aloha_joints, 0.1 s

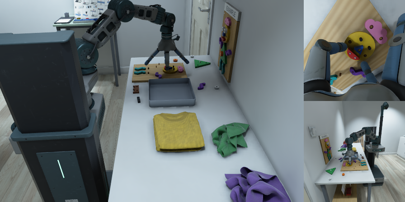R joints 9 45 49 66 0 65 129, 518 -424 54, 0 0 -100, -100 4 0, 56, tips 0 -38 157, 120 0 142, 0 38 158, -120 0 142. Torso joints 509. Base. Camera -801 -298 644, 84 -2 -54, -4 -100 -3
[0.148, 0.788, 0.853, 1.159, 0.001, 1.128, 2.247, 0.35, 0.000, -0.038, 0.157, 0.120, 0.000, 0.142, 0.000, 0.038, 0.158, -0.120, 0.000, 0.142, 0.509, 0.000, 0.000, 0.000]

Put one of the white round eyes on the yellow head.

[0.163, 0.792, 0.794, 1.152, 0.001, 1.194, 2.264, 0.35, 0.000, -0.038, 0.157, 0.124, 0.000, 0.138, 0.000, 0.038, 0.158, -0.124, 0.000, 0.139, 0.509, 0.000, 0.000, 0.000]
